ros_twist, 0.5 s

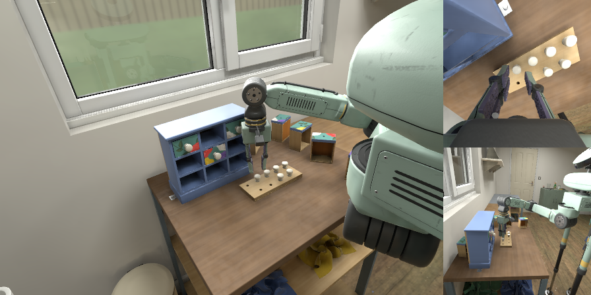R 646 -66 83, 0 0 -100, -49 -87 0, 30. Base. Camera 107 336 528, 78 -40 -48, -50 -86 -10

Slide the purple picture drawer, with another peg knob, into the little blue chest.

twist: {linear: {x: -0.001, y: 0.002, z: -0.026}, angular: {x: 0.00, y: 0.01, z: 0.00}}
gripper: {position: 0.030}
cmd_vel: {linear: {x: 0.001, y: 0.000}, angular: {z: 0.000}}
